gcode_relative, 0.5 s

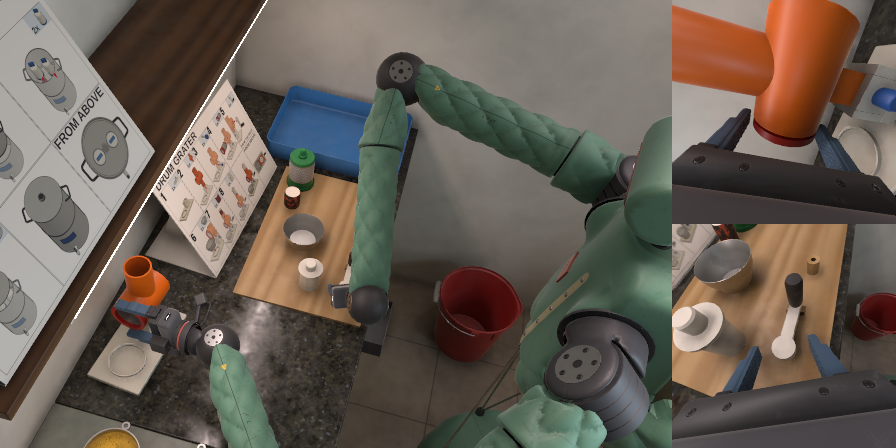R 586 -28 32, 40 -59 -70, -82 -57 0, 66. L 943 337 140, 99 7 -14, -14 -1 -99, 89. Camera 356 923 1389, 19 -63 -76, -91 -40 10

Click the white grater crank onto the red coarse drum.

T1 G91 G1 X2.1 Y-1.6 Z-4.0
T2 G91 G1 X0.0 Y0.1 Z0.0
